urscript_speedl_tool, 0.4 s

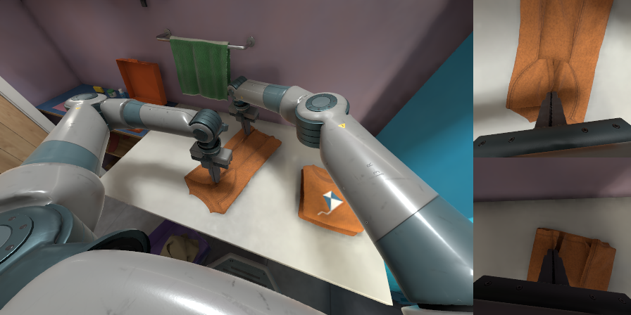R 55 540 619, 17 97 17, 85 -5 -53, 2. L -80 529 332, 0 100 0, 94 0 -33, 3. Base. Head 18 50. Camera 566, 0 77 64, 100 0 0

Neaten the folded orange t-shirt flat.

speedl(in_tool([0.006, 0.018, -0.028, 0.07, 0.00, 0.05]), a=5) # right
rq_move(255) # right
speedl(in_tool([-0.002, 0.014, -0.034, 0.03, 0.01, 0.01]), a=5) # left
rq_move(246) # left
set_base([0.000, 0.000, 0.000])
set_head([0.00, 0.00])
